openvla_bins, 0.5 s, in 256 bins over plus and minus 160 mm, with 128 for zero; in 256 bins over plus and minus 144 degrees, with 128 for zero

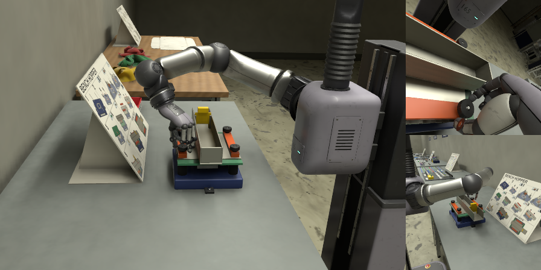R -53 29 1010, -3 93 38, 84 23 -50, 19, tips 13 17 104, 12 62 106, 6 36 62, -8 34 55. Base. Camera 522, 4 -92 -38

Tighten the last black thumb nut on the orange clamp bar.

128 128 128 128 127 128 54 128 130 128 128 124 127 128 128 128 128 128 128 128 128 128
